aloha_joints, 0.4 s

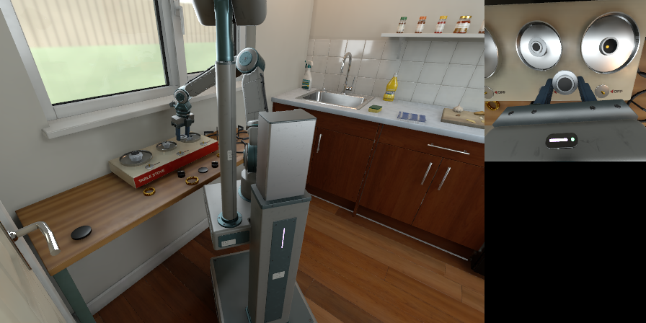R joints 15 31 64 109 -36 51 26, 465 280 133, 13 12 -98, 63 -77 -1, 47. Torso joints 429. Base. Camera -701 273 605, 85 -23 -48, -26 -97 0
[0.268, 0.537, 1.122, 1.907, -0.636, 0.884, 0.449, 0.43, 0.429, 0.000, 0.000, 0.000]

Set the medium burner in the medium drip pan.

[0.279, 0.684, 1.053, 1.666, -0.688, 0.993, 0.274, 0.35, 0.429, 0.000, 0.000, 0.000]
